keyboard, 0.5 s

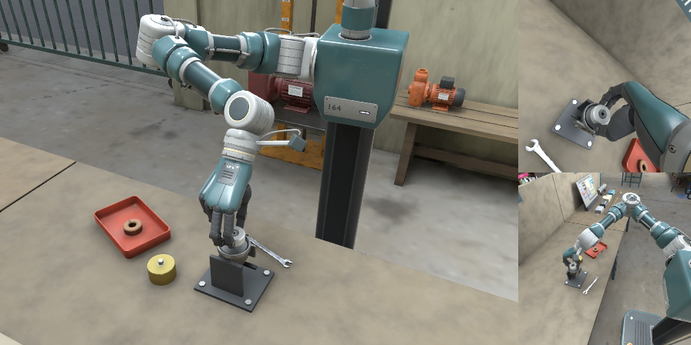R -43 552 612, 0 100 0, -42 0 -91, 36, tips 15 21 124, 24 72 125, 6 71 125, -10 42 56, -22 42 51. Camera 686, 1 56 83, 100 -1 0

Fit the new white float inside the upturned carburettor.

> f8 s1 x15
